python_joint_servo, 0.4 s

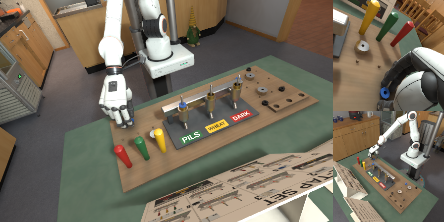R joints 41 11 127 55 13 -75, 500 -304 31, 0 0 -100, 91 -42 0, 30, tips 21 40 177, 33 92 178, 9 92 178, -14 57 94, -30 55 85. Torso joints 462. Base. Camera 1019 -262 518, -69 16 -70, 36 92 -14
arm.servo_j([0.715, 0.195, 2.216, 0.962, 0.233, -1.301])
arm.gripper.move(0.030)
arm.move_thumb(0.021, 0.040, 0.177)
arm.move_index(0.033, 0.092, 0.178)
arm.move_middle(0.009, 0.092, 0.178)
arm.move_ring(-0.014, 0.057, 0.094)
arm.move_little(-0.030, 0.055, 0.085)
torso.move(0.462)
base.move(0.000, 0.000, 0.000)

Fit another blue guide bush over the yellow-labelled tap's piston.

arm.servo_j([0.714, 0.196, 2.219, 0.992, 0.228, -1.328])
arm.gripper.move(0.012)
arm.move_thumb(0.021, 0.051, 0.177)
arm.move_index(0.033, 0.081, 0.178)
arm.move_middle(0.009, 0.083, 0.178)
arm.move_ring(-0.014, 0.058, 0.093)
